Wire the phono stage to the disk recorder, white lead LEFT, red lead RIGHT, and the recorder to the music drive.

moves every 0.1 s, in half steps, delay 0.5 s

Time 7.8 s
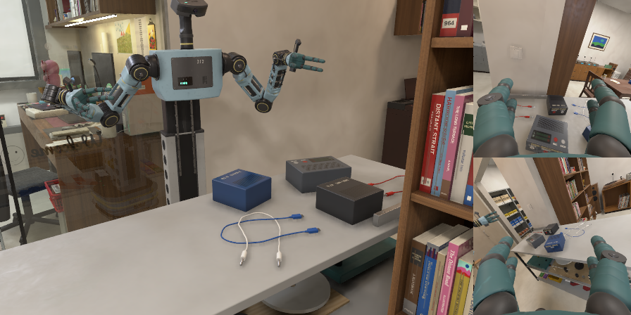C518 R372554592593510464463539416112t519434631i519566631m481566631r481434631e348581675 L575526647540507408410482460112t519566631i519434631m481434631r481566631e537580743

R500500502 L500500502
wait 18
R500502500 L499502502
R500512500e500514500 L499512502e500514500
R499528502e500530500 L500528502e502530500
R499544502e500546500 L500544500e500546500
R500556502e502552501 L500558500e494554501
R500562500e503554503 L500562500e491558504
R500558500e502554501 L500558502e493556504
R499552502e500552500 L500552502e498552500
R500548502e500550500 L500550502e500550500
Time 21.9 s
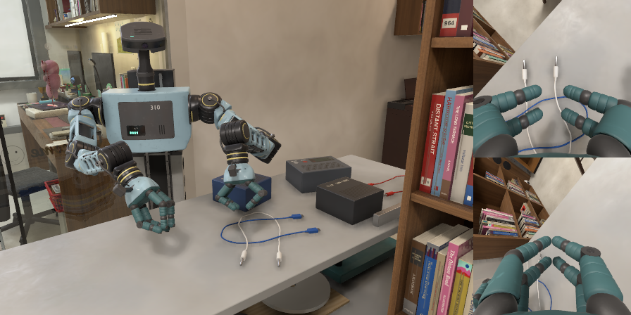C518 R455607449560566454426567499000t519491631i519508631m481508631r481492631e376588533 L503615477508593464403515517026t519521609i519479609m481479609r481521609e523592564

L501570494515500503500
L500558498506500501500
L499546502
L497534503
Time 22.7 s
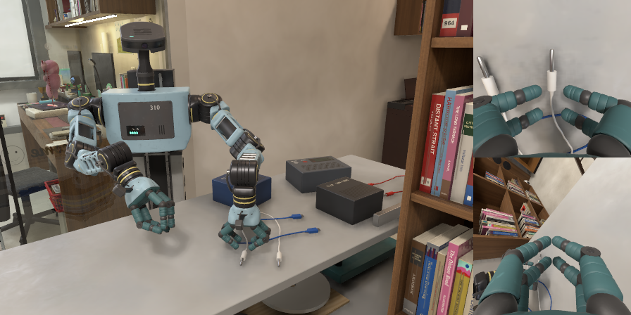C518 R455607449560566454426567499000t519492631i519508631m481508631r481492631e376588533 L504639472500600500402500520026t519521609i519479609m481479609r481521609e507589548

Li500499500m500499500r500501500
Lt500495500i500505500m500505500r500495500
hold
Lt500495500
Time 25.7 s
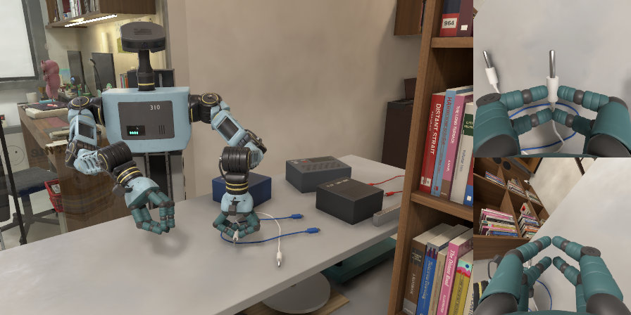C518 R455607448560566454426567499000t519492631i519508631m481508631r481492631e376588533 L495627475499600492401500512008t519513608i519488608m481494609r481506609e511592553

L390464545481474515500e489498490
R498498500 L403468540483478514500e488492486
L427476530488484511500e488492486
R498498500 L451484520492490508500
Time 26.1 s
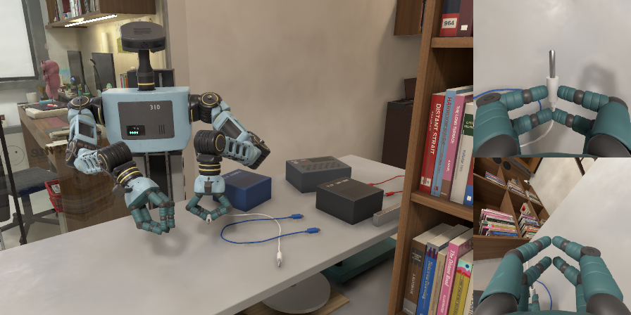C518 R455607448560566454426567499000t519492631i519508631m481508631r481492631e376587533 L477620482497598480400496498008t519513608i519488608m481494609r481506609e513594556

L474490512
L487494507499498502500
L495498503
hold
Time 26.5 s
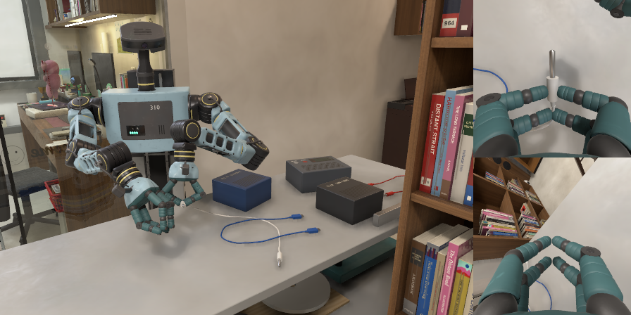C518 R455607448560566454426567499000t519492631i519508631m481508631r481492631e376587533 L458614489494594467402488483008t519513608i519488608m481494609r481506609e512594555

hold
B498503502
B493512508
B486525516
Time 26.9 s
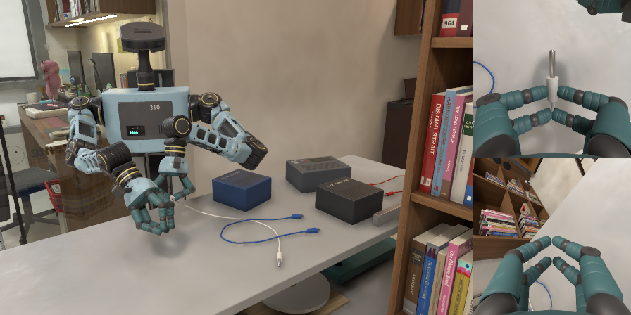C518 R455607447560566454426567499000t519492631i519508631m481508631r481492631e377586533 L452612491493593463404484479008t519513608i519488608m481494609r481506609e510594553

B478537523
B473546529
B470551532
B470551533
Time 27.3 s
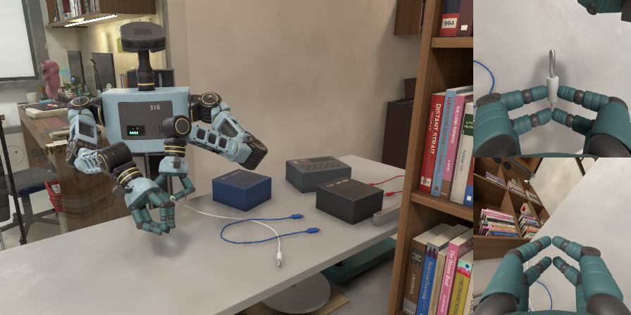C518 R456607448560566455426567498000t519492631i519508631m481508631r481492631e377587533 L452612492493593463404484478008t519513608i519488608m481494609r481506609e511594554

B472547530
B477539525
B483528519
B490516511
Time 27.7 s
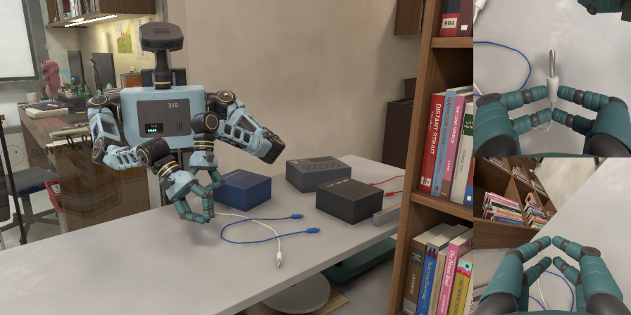C518 R484607463563566459426567493000t519492631i519508631m481508631r481492631e395587540 L477612506495593462406484471008t519513608i519488608m481494609r481506609e528594570

B496508505
B497512507
B494525515
B490539523
